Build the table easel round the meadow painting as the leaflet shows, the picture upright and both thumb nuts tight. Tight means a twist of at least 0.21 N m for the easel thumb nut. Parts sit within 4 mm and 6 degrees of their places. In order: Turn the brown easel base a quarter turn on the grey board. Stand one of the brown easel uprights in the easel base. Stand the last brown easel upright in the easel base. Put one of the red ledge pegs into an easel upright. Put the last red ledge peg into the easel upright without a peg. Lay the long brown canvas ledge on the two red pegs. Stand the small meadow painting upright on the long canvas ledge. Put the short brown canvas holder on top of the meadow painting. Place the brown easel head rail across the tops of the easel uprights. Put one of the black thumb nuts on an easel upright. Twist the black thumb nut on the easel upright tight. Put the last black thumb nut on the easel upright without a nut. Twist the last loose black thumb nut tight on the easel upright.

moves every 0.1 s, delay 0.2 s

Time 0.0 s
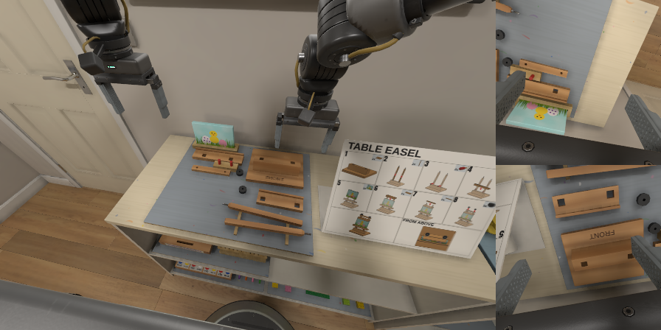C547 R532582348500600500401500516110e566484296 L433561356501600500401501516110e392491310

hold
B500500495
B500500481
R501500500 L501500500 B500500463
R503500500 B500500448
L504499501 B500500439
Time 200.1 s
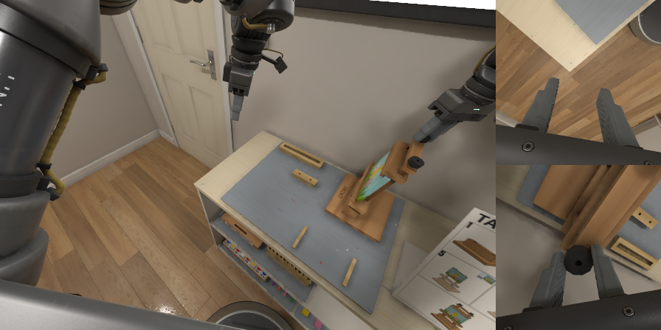C547 R616579354486598511401487491029e627509284 L489569370481598499488497401042e464492317

hold
hold
hold
R500500500500499500514
hold
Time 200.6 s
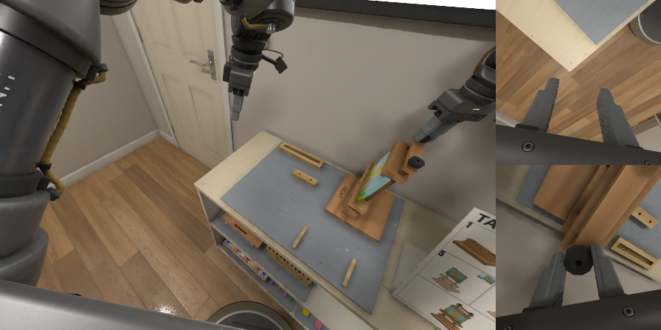C547 R616579354486598511401487488029e627509284 L489569370481598499488497401042e464492317

hold
hold
hold
hold
R500497499
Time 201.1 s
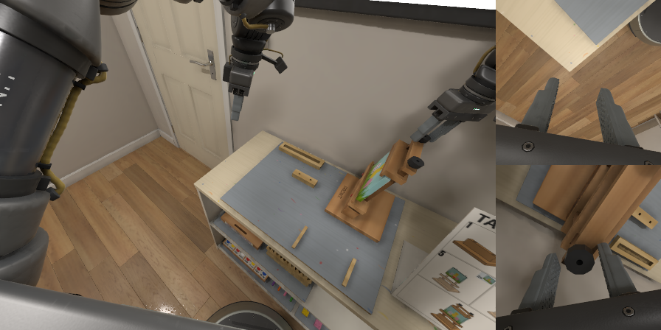C547 R616579354486598510402487488043e627509284 L489569370481598499488497401042e464492317

R502485498e496489496
R503472494e492478490
R502467483e498477481
R499470469e509481469
R498476455e518483456
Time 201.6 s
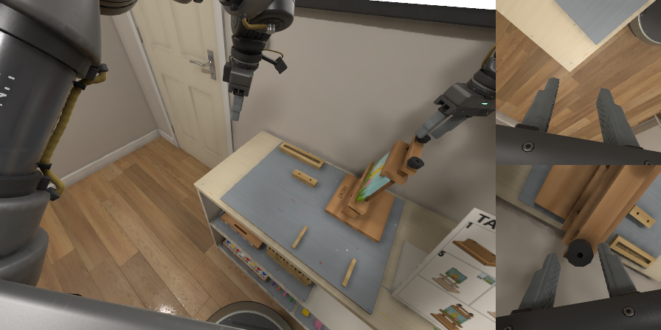C547 R617571351486598511402487487043e625502280 L489569369481598499488497401042e464492317

R497482445500500500500e522487449
R495489440e525497447
R494493439e526505449
R494498440e525512452
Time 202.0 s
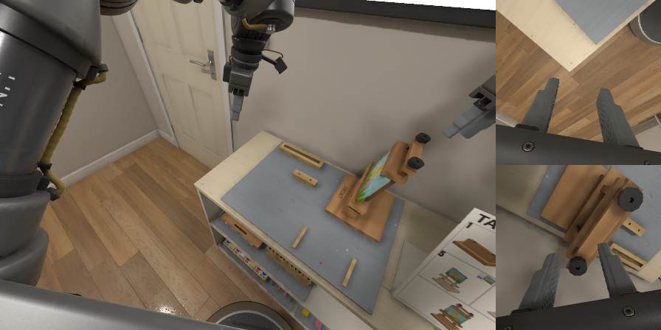C547 R615563333486598511402488488043e634498261 L489569370481598499488497401042e464492317

R493504440e524516453
R493511440e521519453
R494517443e518520455
R496525450e517525462
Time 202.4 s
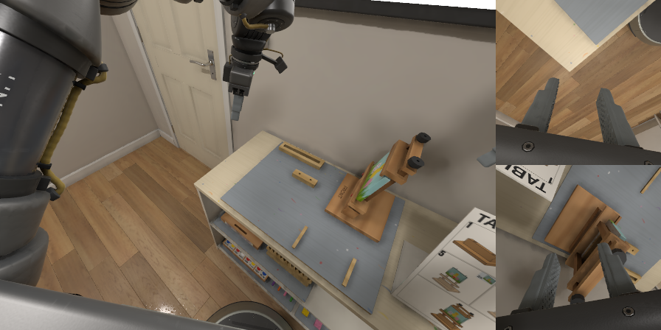C547 R613563309486598512402488488043e644504241 L489569370481598499488497401042e464492317

R498528463e515527474
R501524489e509519494
R504517508e504510509
R503509512
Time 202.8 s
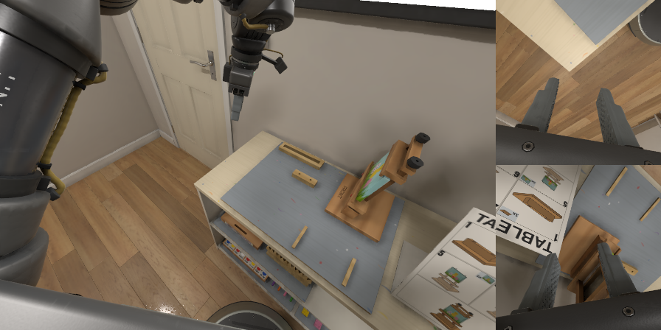C547 R612573292486598512402488487043e650514231 L489569370481598499488497401042e464492318

hold
hold
hold
hold
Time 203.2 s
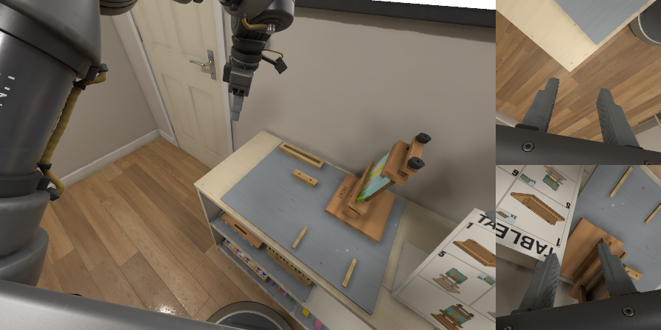C547 R613577295486598511402487488043e650514232 L489570369481598499488497401042e464492317

hold
hold
R499499501
hold
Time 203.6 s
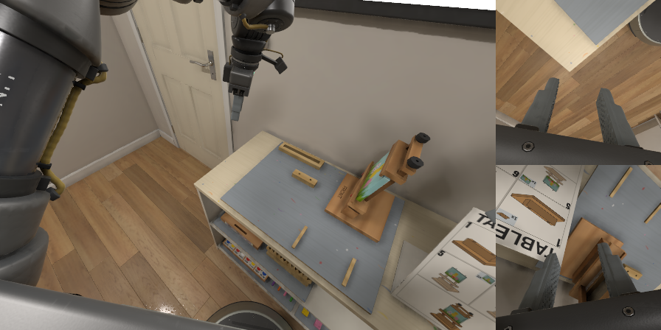C547 R613576295486598511402487488043e650514233 L489569370481598499488497401042e464492317

hold
hold
hold
hold
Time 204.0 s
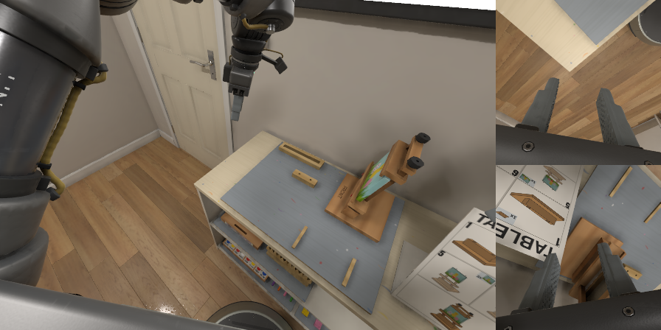C547 R612576295486598511402488488043e650514233 L489569370481598499488497401042e464492318

hold
hold
hold
hold
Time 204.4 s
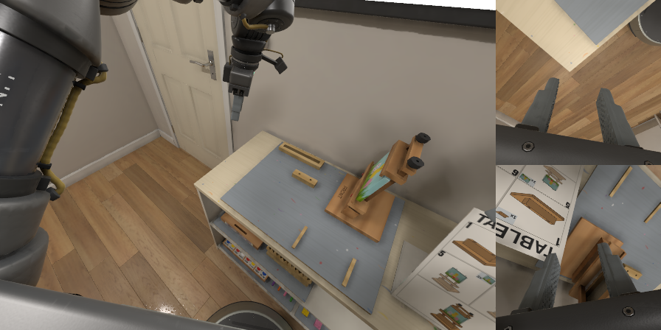C547 R612576295486598511402488488043e650514233 L489569370481598499488497401042e464492318

hold
hold
hold
hold
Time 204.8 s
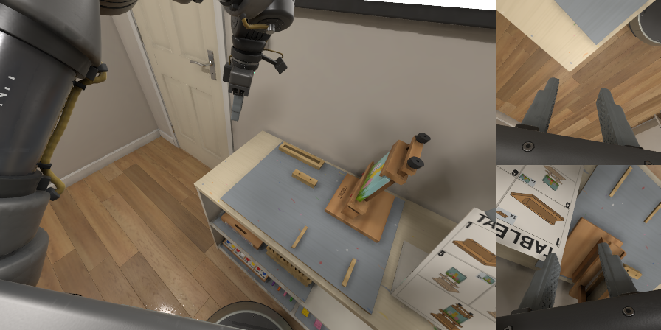C547 R612576295486598511402488488043e650514233 L489569370481598499488497401042e464492318

done
